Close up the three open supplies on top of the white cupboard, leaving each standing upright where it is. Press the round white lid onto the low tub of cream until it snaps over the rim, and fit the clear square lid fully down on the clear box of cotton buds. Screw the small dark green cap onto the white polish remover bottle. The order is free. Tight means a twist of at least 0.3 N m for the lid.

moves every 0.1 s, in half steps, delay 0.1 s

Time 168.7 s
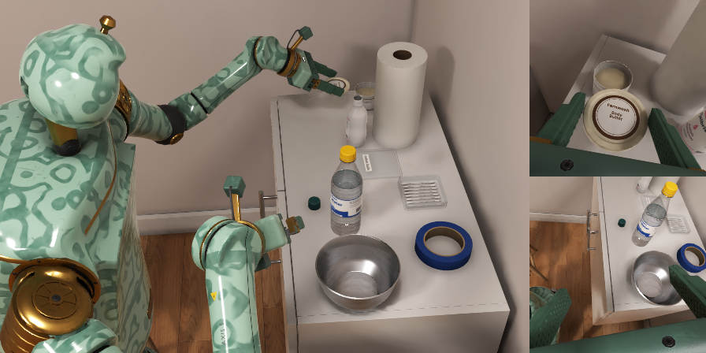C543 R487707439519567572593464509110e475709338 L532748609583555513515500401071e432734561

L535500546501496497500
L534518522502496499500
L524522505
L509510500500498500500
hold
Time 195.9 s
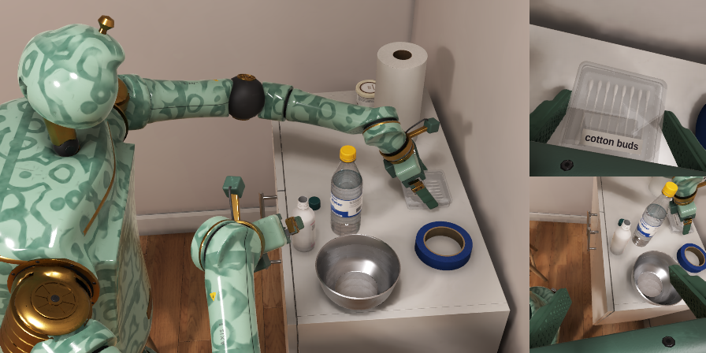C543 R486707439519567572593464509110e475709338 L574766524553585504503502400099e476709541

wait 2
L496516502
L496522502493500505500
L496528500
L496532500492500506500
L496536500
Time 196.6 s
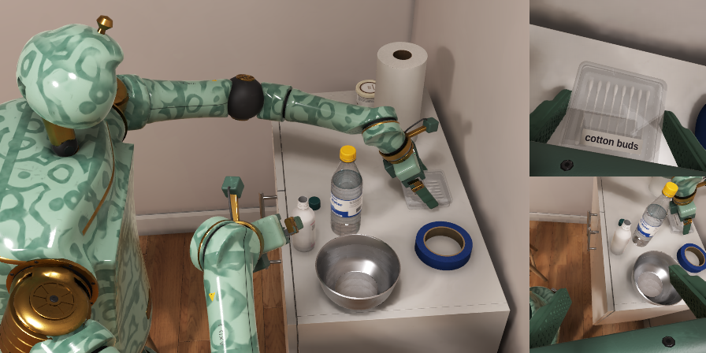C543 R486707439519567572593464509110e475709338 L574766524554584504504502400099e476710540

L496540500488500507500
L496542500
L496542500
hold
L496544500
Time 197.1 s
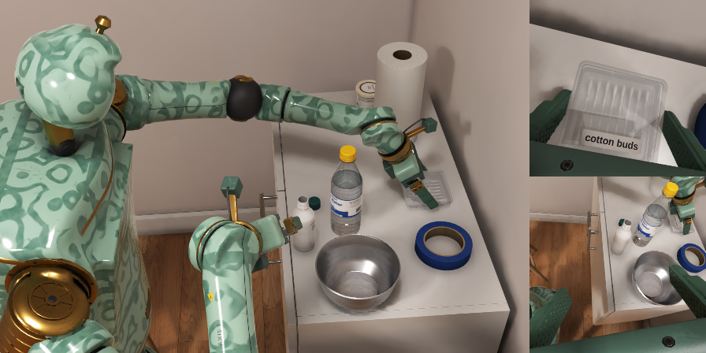C543 R486707439520567572593463509110e475709338 L574766524555584502503500400099e475710541

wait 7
L494544501496498511500
L495546502498498510500
hold
L495544502500498511500
hold
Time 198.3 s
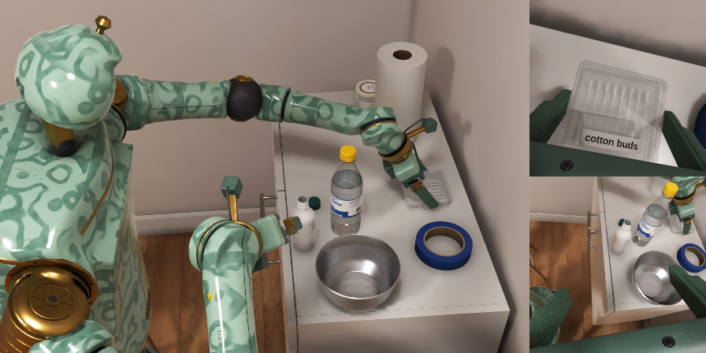C543 R486707439520567572593463509110e475709338 L574766524555584502504500400099e476710540

hold
L495546502
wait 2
L495528502
L495512502500500509511
L495510502
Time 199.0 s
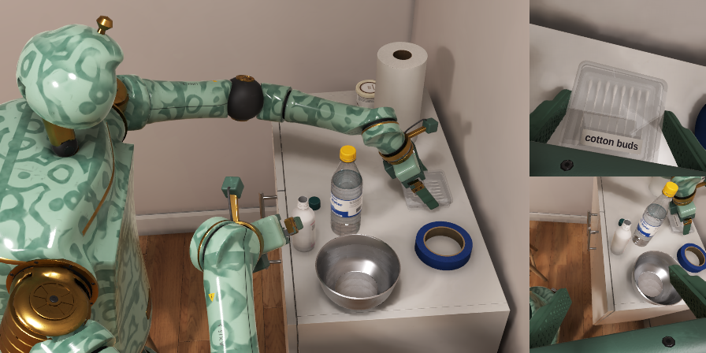C543 R487707439519567572593464509110e475709338 L574766524553584503504501400101e476710541

hold
hold
L497494499
L494480501
L488464503498498501500
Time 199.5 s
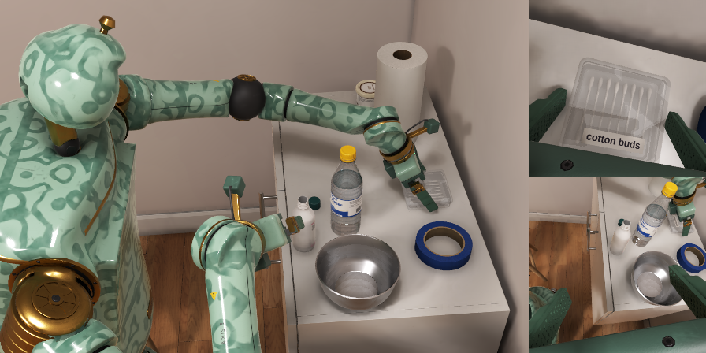C543 R487707439519567572593464509110e475708338 L573765524551586502504501400110e476709541

L482448508495492502500
L474442516492480506493
L466446526481454511500
L458454534470430516494
L454458535463420516500
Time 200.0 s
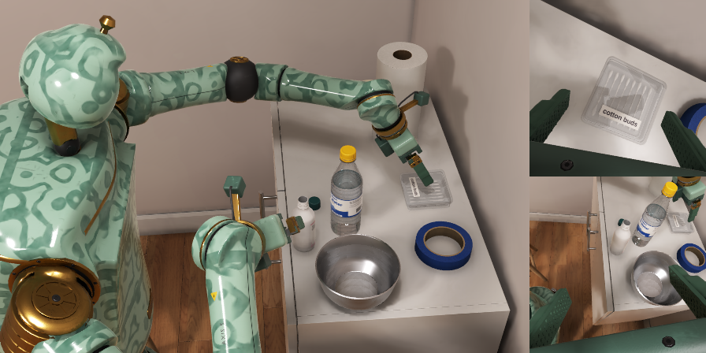C543 R487707439519567572593464509110e475709338 L566751529544590506537488408097e473702549

L453460536462416517494
L447466534462416519500
L442468528463416521492
L425470522469414520500
L407474517478412519492
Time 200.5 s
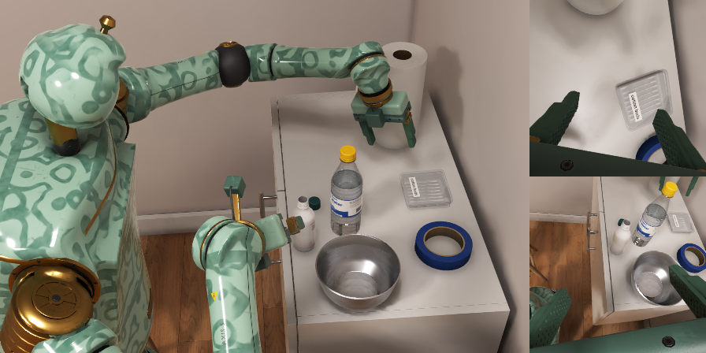C543 R487707439519567572593464509110e475709338 L550741538525597502593477471083e467698557

L394484507482412519500
L389494496483414521490
L393504479485420520500
L401516463488428518490
L414532444492442517500
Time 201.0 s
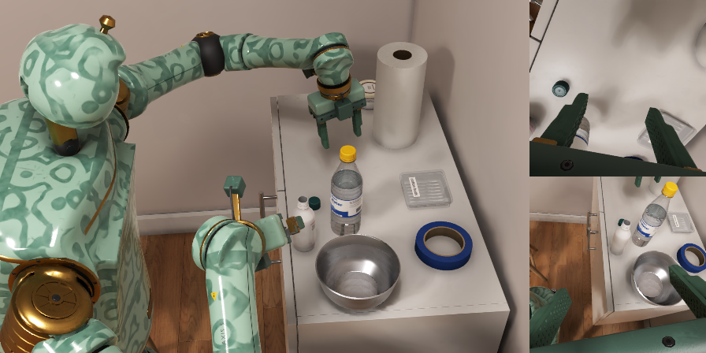C543 R487707439519567572593464509110e475709338 L522740534508600501588493548055e455700567

L431544432495458513495
L447554438498468510500e495530493
L461560452499476507500
L479560472
L493552490
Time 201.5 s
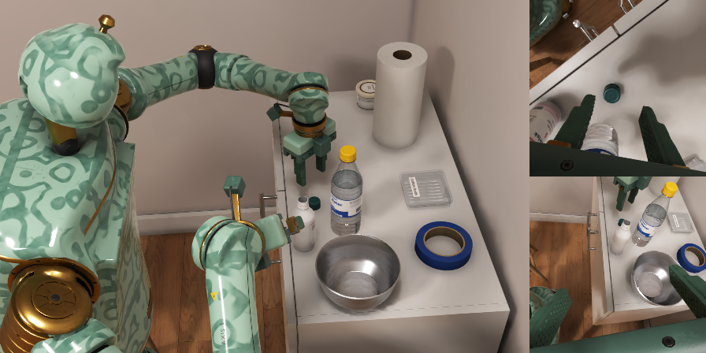C543 R487707439519567572593464509110e475708338 L509755521500600501572499570050e453708566

L497530499498500501500
hold
hold
hold
hold
R496500502500498500500
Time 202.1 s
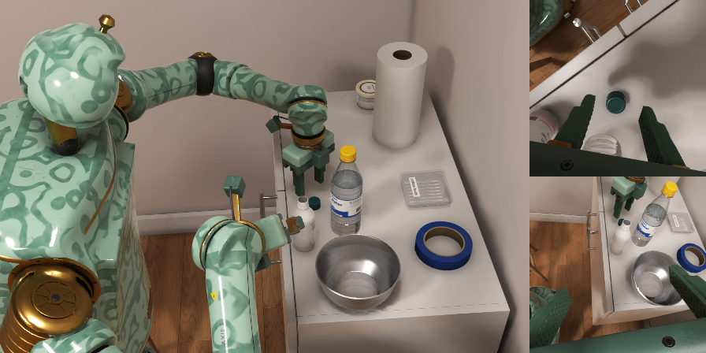C543 R487707439519567572593464509110e475708338 L508758521500600500572500570050e452710566

R491498508503494501500
R484498518507488501500e502506505
R475496528512480501500e502506505 L500500500
R465492535516476502500e501508508
R457486541521472502500e502512510
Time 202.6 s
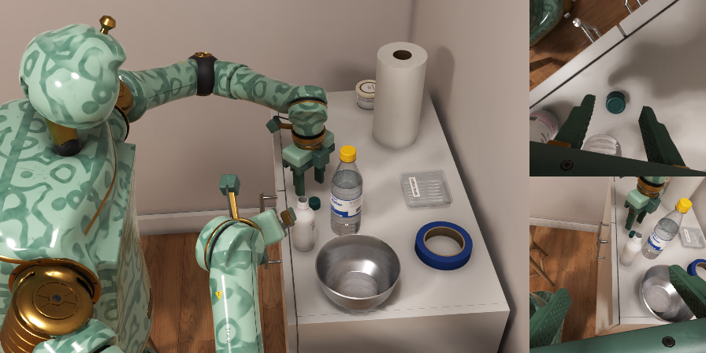C543 R481706445508561579591464519110e476710340 L509759521500600500572500570050e452710566

R448480547526468504500e502516514
R446472550531466506500e503518516
R443464549539466509500e501520517
R443452549544468511500e503522516
R449442544550474515500e501524522
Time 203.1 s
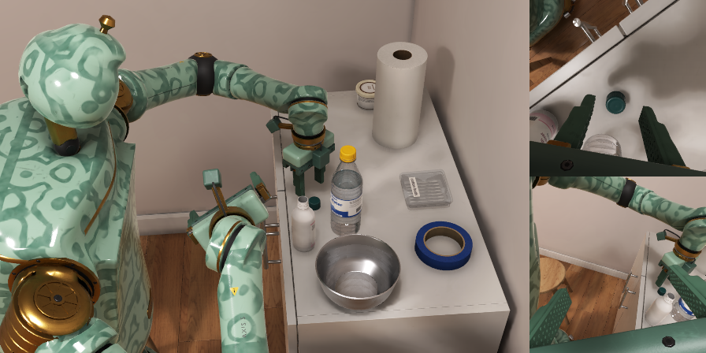C543 R466697459478532592585461534110e477714345 L509759521500600500572500570050e452710566

R460432539555480520500e499528522
R476426535556490523500e500528524
R497426532556500528500e499528527
R518434527553510531500e495530528
R541444524548518534500e495530528
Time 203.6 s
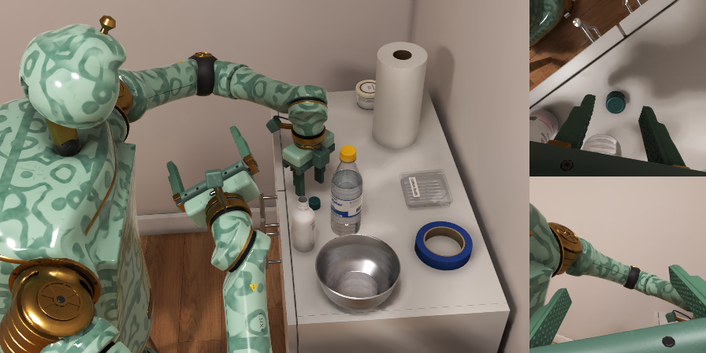C543 R463678468472477593592466519110e477721351 L509758521500600500572500570050e452710566

R562462523538528538500e495530528
R580488524529538542500e493530529
R588514522519542542500e492530527
R591542523504546540500e492528527
R588568520493548538500e492524527
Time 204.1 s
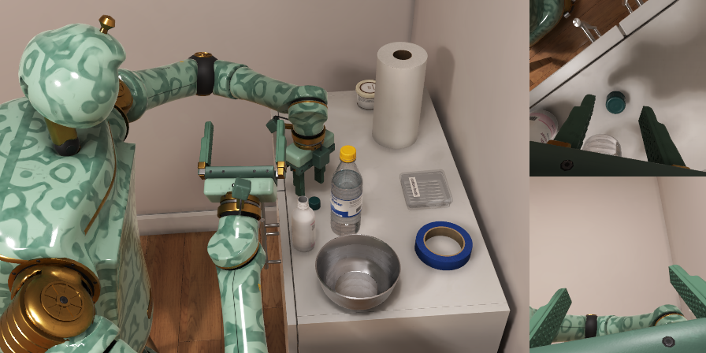C543 R485677475518454587598502481110e476729359 L509759521500600500572500570050e452710566

R578590518483546536500e492522526
R565604518473542534500e492520526
R548612514465536531500e493518525
R532618508461532526500e493518523
R519614503459526520500e494516520
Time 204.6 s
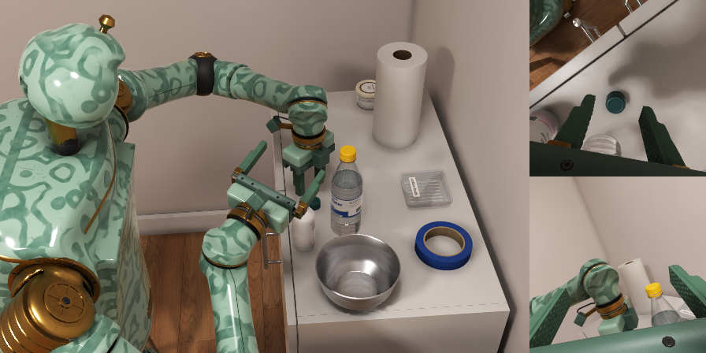C543 R501706479559488580580517443110e473735366 L509759521500600500572500570050e452710565

R508604499460520518500e493514518
R500592496461516515500e494512516
R493578494464510512500e496510515
R490564493469506509500e497508512
R492550492477504508500
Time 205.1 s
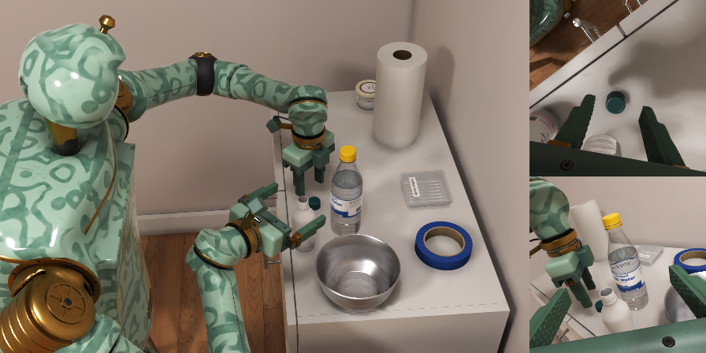C543 R501730478568522570571504430110e471738370 L509759521500600500572500570050e452710566

R493532494485504505500
R494518496490502502500
hold
hold
hold
hold
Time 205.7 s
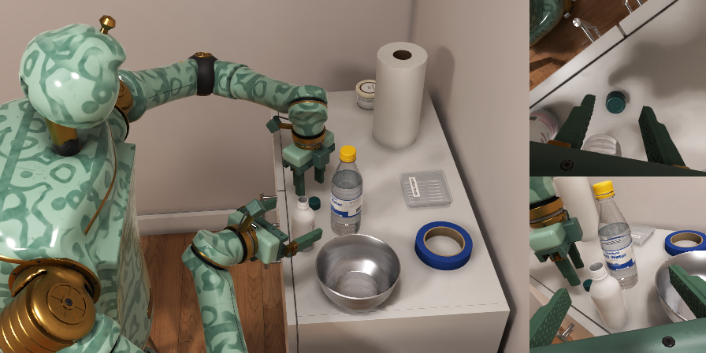C543 R500735477569529567570500428110e471739371 L509759521500600500572500570050e452710566

hold
R498498501
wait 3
L507508490
L511520484
L510534489502498499500
L504540494
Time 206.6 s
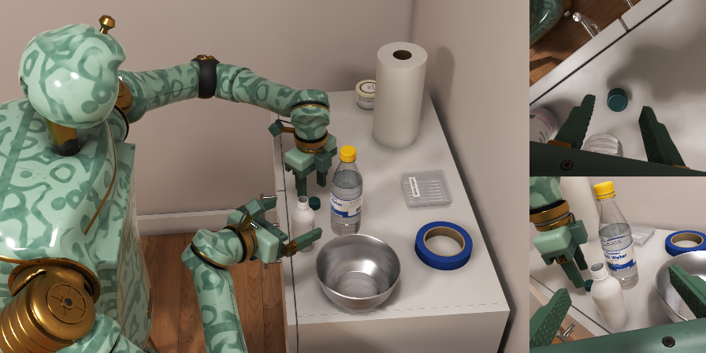C543 R500735477569529567570500428110e471739371 L510762519500600500572500570050e454713563

L501536497
L500526500
L500512500
hold
hold
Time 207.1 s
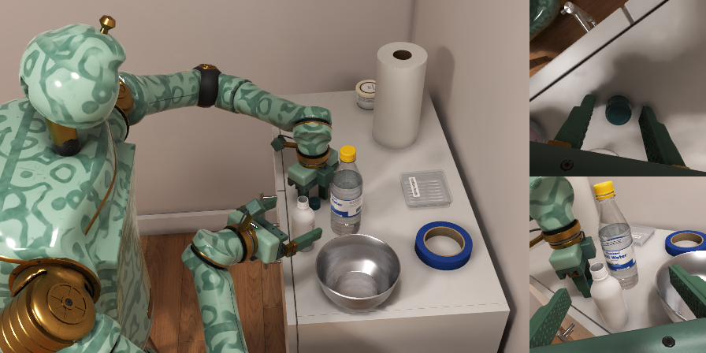C543 R500735477569529567570500428110e471739371 L511769518500600501571499570050e453716562

L498500501500500500460
L498500501500500500460
L499498498500500500464
L499498498
L500496500
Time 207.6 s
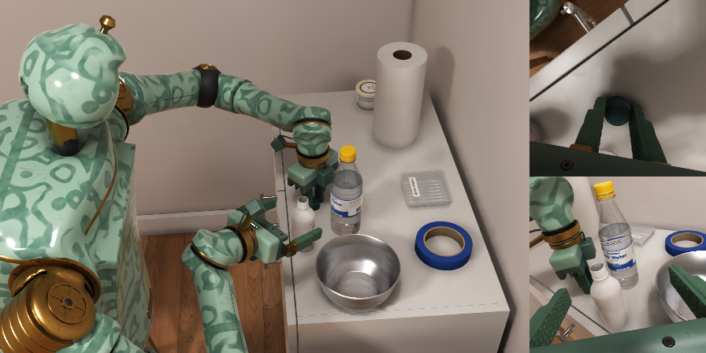C543 R500735477569529567570500428110e471739371 L510769518500600501571499570027e453716562

L496482502
R498500501498500501488 L495464502
R493512505497502503500 L490446502
R487526510495502504485 L487432501
R482536514494502507500 L485418496
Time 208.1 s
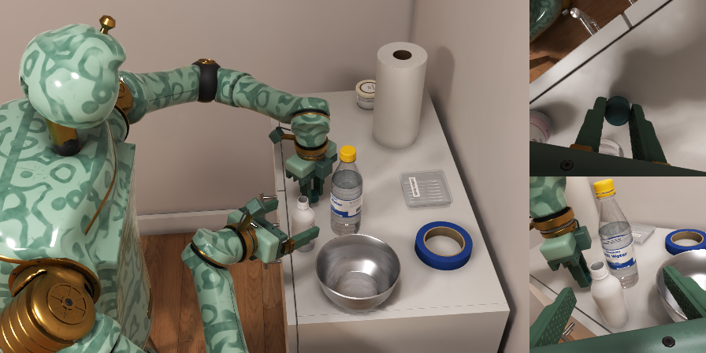C543 R499737478569531566569500428085e470740373 L509760519501600501571499570027e454711565

R482540514492504508485 L483410490
R484542514491504508500 L479406483e514448507
R484542514492502508500 L480406474e521442502
R491542510495502504500 L483416457e532450488
R500542509 L488432438e543456474
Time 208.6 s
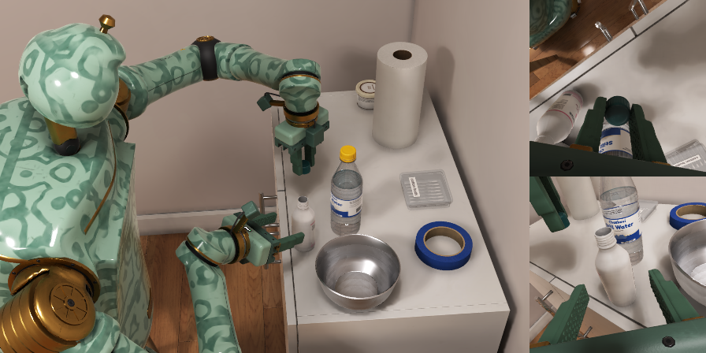C543 R495749482568540562567500426068e466744378 L505735514501600501571499570027e459697565

R503538507 L495454419e554468459
R504532505 L502472410
R503518501 L510490415
L520500426
L523504444
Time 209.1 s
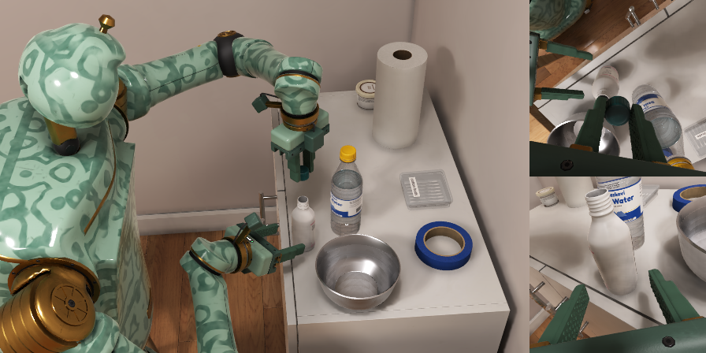C543 R496757483568541561567500426068e465745378 L505726492500600501571499570027e474692550

L521506458
L512504477
hold
hold
hold
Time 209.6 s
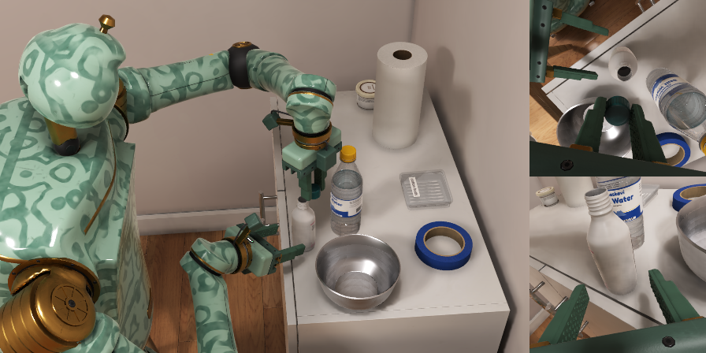C543 R495757483568541561567500426068e465745378 L509727484500600501571499570027e477693545

R514502511
R528506523
R535508530
R539510533
R534508529
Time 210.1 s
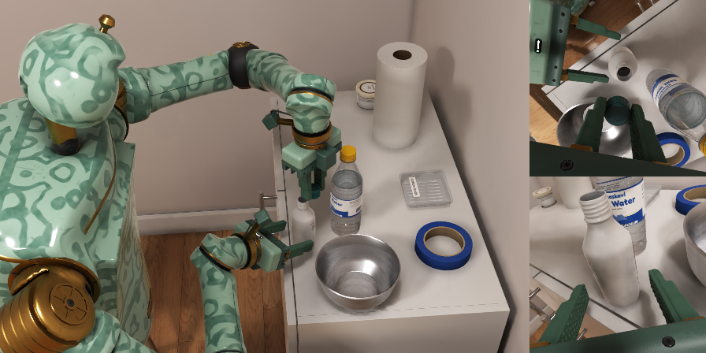C543 R502758489568541561567500426068e468742384 L509727484500600501571499570027e477693545

R524506520
R513502510
hold
hold
R498498501501500502493
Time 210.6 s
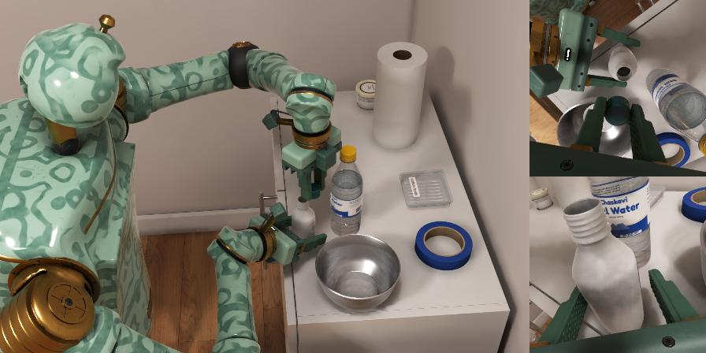C543 R507760493568541561567500426068e470741387 L509727484500600501571499570027e477693545

hold
hold
R499500498499500498493
hold
R499500498500500500493
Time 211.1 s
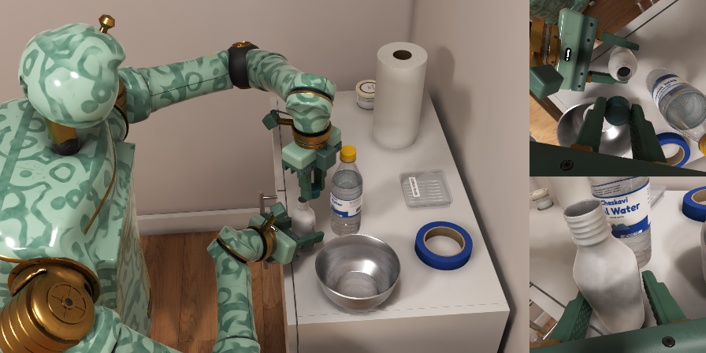C543 R507760493568541561567500426054e470741387 L509727484500600501571499570027e477693545

hold
R498498501500500500493
hold
hold
R500498500500500500493
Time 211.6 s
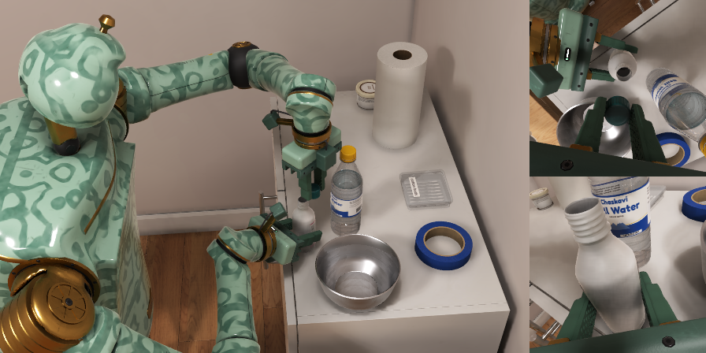C543 R507760493568541561567500426043e470741387 L509727484500600501571499570027e477693545

hold
R500498500500500500493
R497498499500500500504
hold
hold
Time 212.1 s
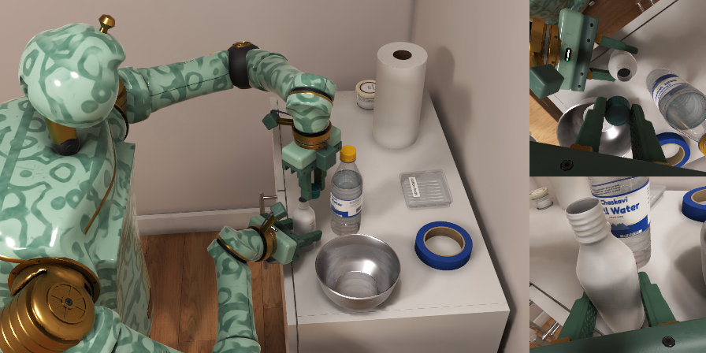C543 R507760493568541561567500426042e470741387 L509727484500600501571499570027e477693545

R500500500
hold
hold
L492506508
L485516515
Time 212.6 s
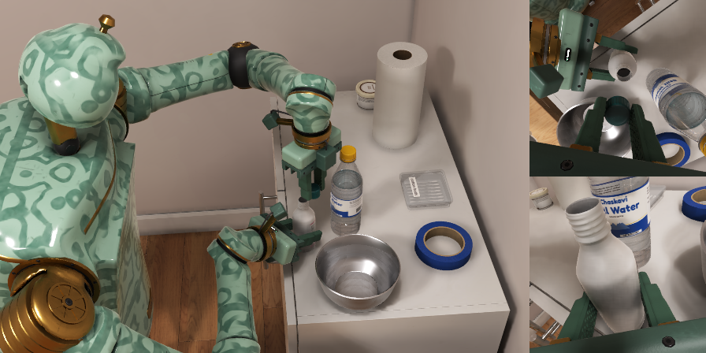C543 R507760493568541561567500426042e470741387 L509727484500600501571499570027e476693546

L479520522
L479520522
L485520515
L493518505
L498514501
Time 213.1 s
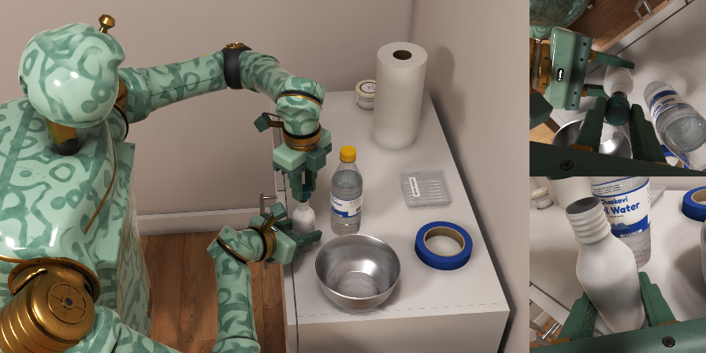C543 R507760493568541561567500426042e470741387 L505733489500600500571499570027e472698551

L498508501
L498506501
L499508498
L499510498
L499510498
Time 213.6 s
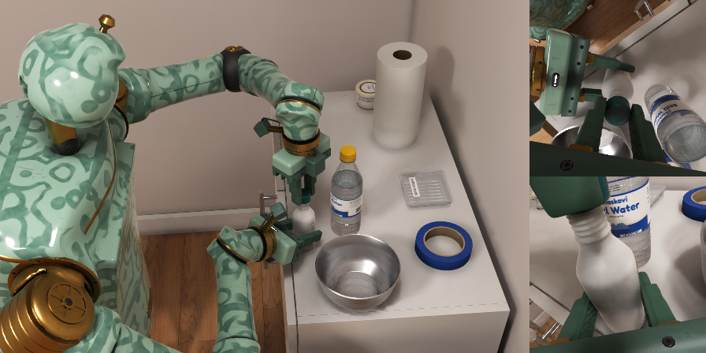C543 R507760493568541561567500426042e470741387 L505736489500600501571499570027e472699551

L498510501
hold
hold
hold
hold
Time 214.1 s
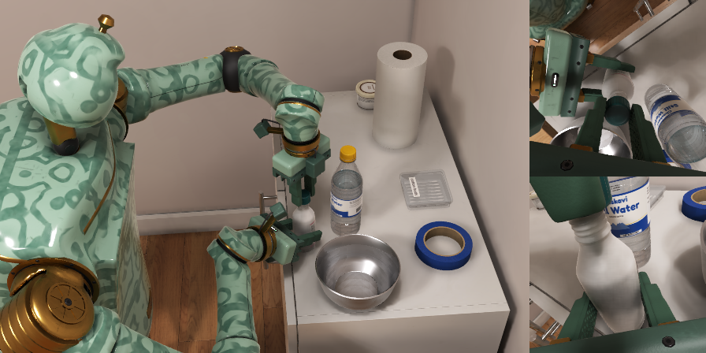C543 R507760493568541561567500426042e470741387 L504736489501600501571499570027e472699551

L498508501
L498506501
L500504500
hold
L500502500
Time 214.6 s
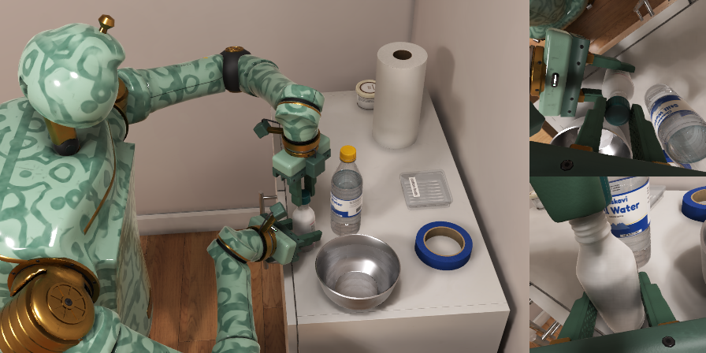C543 R507760493568541561567500426042e470741387 L505736489500600501571499570027e472699551

L499502498
L497502497
hold
L496502502
L495504502
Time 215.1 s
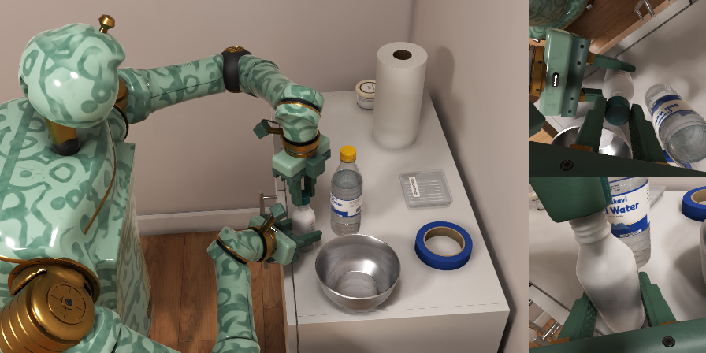C543 R507760493568541561567500426042e470741387 L504736489501600501571499570027e472699551

L497504503
L499502503
L501502502
L500502500
hold
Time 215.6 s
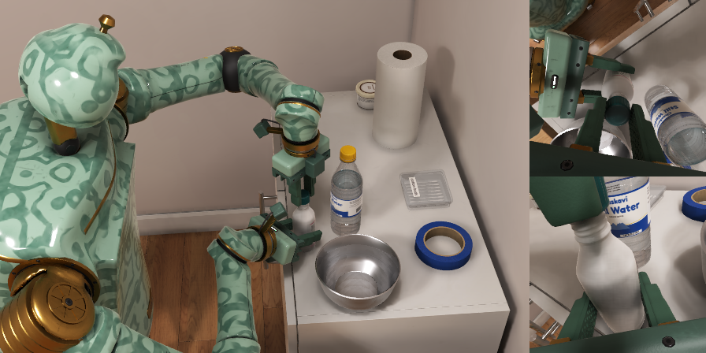C543 R507760493568541561567500426042e470741387 L504736490500600500571500570027e472699551

L498502501
L500502500
L500502500497502499500
L499502498
L497504499
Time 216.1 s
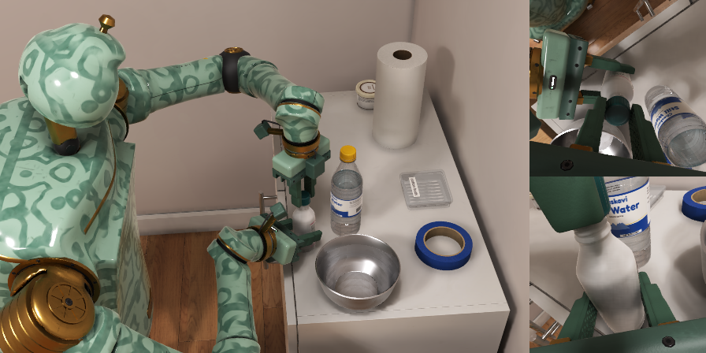C543 R507760493568541561567500426042e470741387 L504737490501600499572500570027e471700552

L500504500
L500504500
hold
L497502499497500499500
L499504498
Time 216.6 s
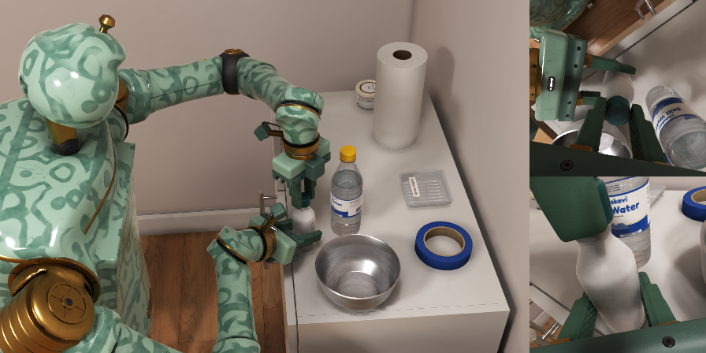C543 R507760493568541561567500426042e470741387 L504738489501600499572500570027e471701552

L500504500
hold
L499504498
L500506500
hold
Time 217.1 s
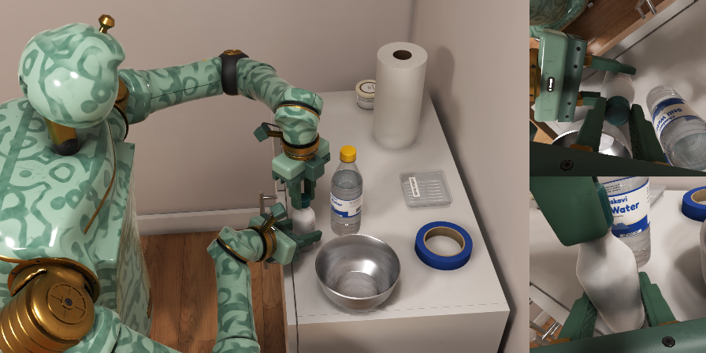C543 R507760492568541561567500426042e470741387 L504739489501600499572500570027e471701552

L500504500
hold
L500504500500500500500
L500500500
hold
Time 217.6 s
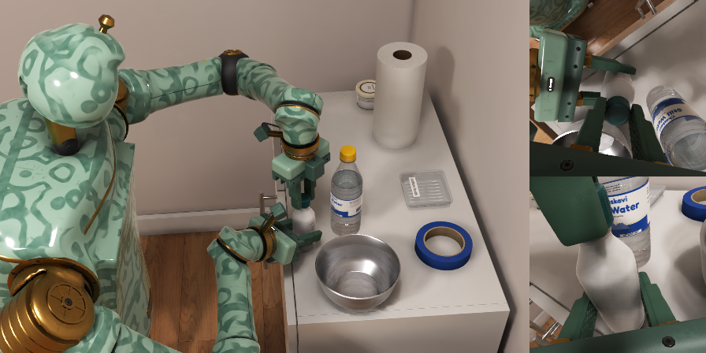C543 R507760493568541561567500426042e470741387 L504739490501600499572500570027e471701552

hold
hold
hold
hold
hold
L500500500500502500500
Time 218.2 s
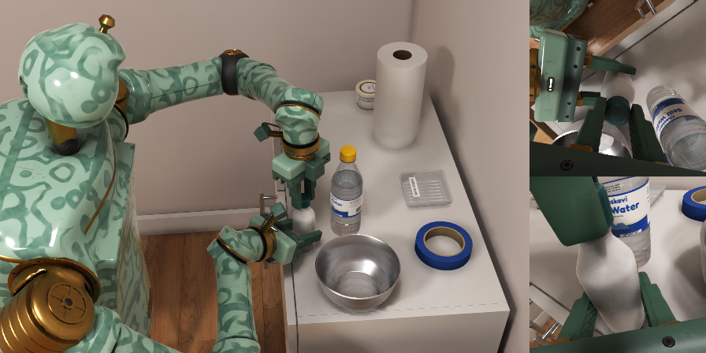C543 R507760493568541561567500426042e470741387 L504739490501600499572500570027e471701552

L500502500500520500500
L500502500499542498500
L497502499501566497500
L499502498501584497500
L499502498502596499500
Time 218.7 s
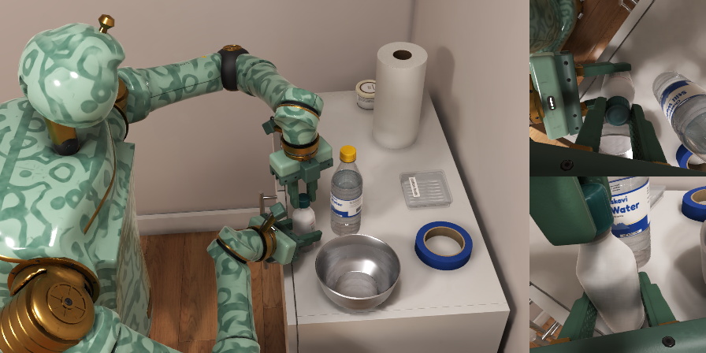C543 R507760493568541561567500426042e470741387 L504739490501600499596500529027e471698553

L500502500501604497500
L498502501501606497500
L498502501501606497500
L499502498501606497500
L499502498501606497500
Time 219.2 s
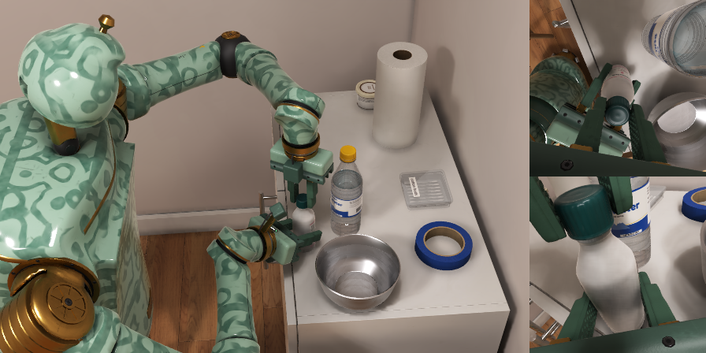C543 R507760493568541561567500426042e470741387 L504739490500600498576499435027e471691554

L499502498501608497500
L498502501501608497500
L498502501501606497500
L499502498501606497500
L499502498501606497500
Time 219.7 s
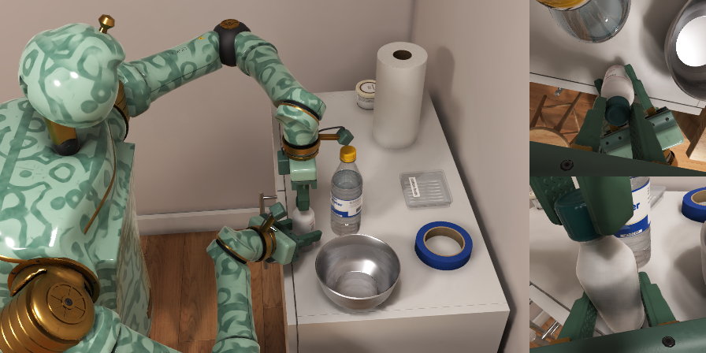C543 R507760493568541561567499426042e470741387 L504739490500600499483499401027e471684554

L499500498501606497500
L498502501500608496500
L498502501498608496500
L500500500499606498500
L499502498501606497500
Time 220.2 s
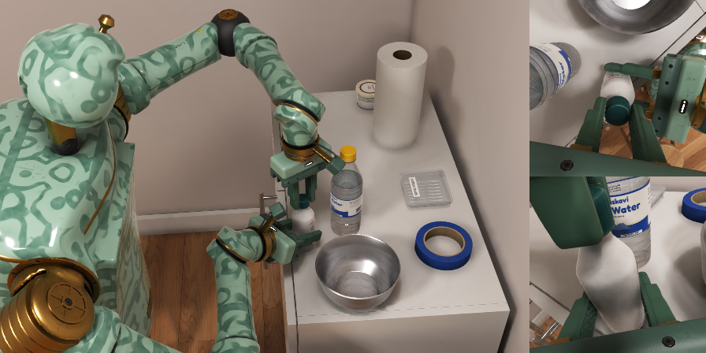C543 R507760493568541561567499426042e470741387 L504739490500600499407500463027e471678554

L499502498501606497500
L499500498499604498500
L500500500499590498500
L500502500499572498500
L499502498499556498500
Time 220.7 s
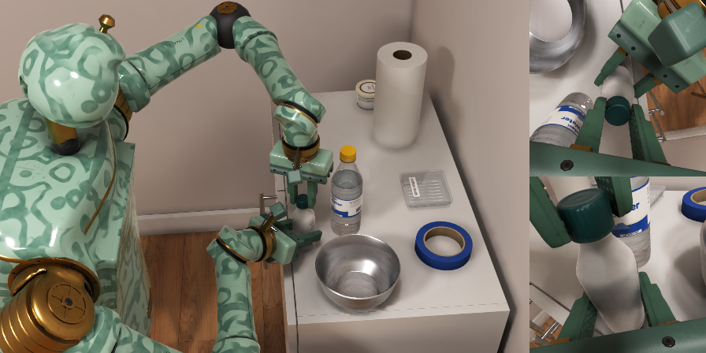C543 R507760492568541561567499426042e470741387 L504739490501600500413501549027e471674554

L499502498499544498500
R500500500500500500500 L500500500500496500500
hold
hold
hold
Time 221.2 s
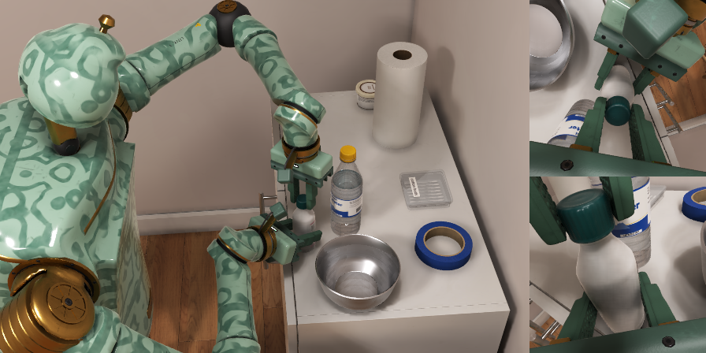C543 R507760493568541561567499426042e470740387 L504739490501600500418500557027e471673553

hold
L500500500500508500500
L500500500500518500500
L498500501500516500500
hold
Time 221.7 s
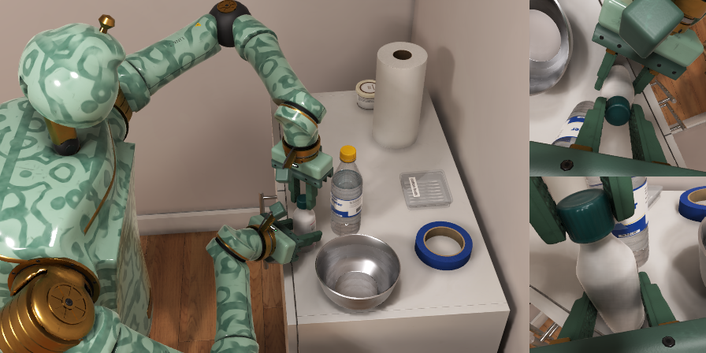C543 R507760492569541559565499424042e469741388 L505739490501600500422501562027e471673553

hold
L500500500500504500516
hold
hold
hold
